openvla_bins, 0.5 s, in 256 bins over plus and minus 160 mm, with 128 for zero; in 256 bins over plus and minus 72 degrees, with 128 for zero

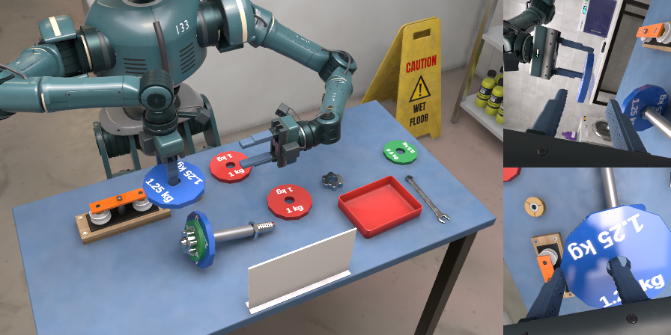R -178 7 1184, -1 73 69, 47 61 -64, 54. L -14 -31 1234, -91 29 -30, 0 71 70, 50. Base. Camera 1056, 0 -72 -69

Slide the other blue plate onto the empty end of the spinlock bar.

151 111 145 128 103 104 78 128 128 128 128 128 128 116 128 128 128
